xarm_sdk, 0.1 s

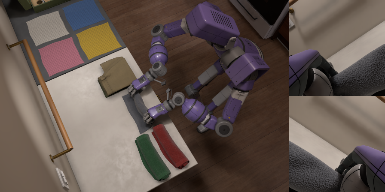R 582 -90 856, 42 3 -91, 91 0 42, 22, tips 16 26 125, 21 62 125, 4 63 125, -12 58 122. L 581 83 856, 42 -4 -91, -91 0 -42, 21, tips 15 -28 124, 21 -64 126, 4 -64 125, -12 -59 122. Base. Camera 879 619 2415, -20 -39 -90, -89 46 0
right.set_servo_cartesian([581.5, -89.9, 856.4, 155.3, -1.8, 90.5])
right.set_gripper_position(192)
right.move_thumb(15.5, 25.8, 125.1)
right.move_index(21.4, 61.9, 125.2)
right.move_middle(3.8, 63.0, 124.8)
right.move_ring(-12.2, 57.6, 121.9)
left.set_servo_cartesian([580.7, 82.6, 855.9, -155.2, -1.8, -91.0])
left.set_gripper_position(186)
left.move_thumb(15.0, -27.8, 124.2)
left.move_index(20.9, -63.9, 125.6)
left.move_middle(4.3, -63.7, 125.3)
left.move_ring(-12.2, -58.5, 122.0)
base.move(0.0, 0.0, 0.0)

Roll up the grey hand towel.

right.set_servo_cartesian([571.6, -89.8, 849.2, 160.6, -1.7, 90.4])
right.set_gripper_position(58)
right.move_thumb(14.8, 28.8, 124.6)
right.move_index(21.3, 59.7, 124.8)
right.move_middle(3.9, 62.5, 124.4)
right.move_ring(-12.1, 56.8, 121.7)
left.set_servo_cartesian([570.9, 82.2, 849.0, -160.5, -2.0, -90.8])
left.set_gripper_position(174)
left.move_thumb(14.8, -28.8, 124.0)
left.move_index(20.9, -64.0, 125.4)
left.move_middle(4.3, -64.3, 125.2)
left.move_ring(-12.2, -59.2, 121.9)
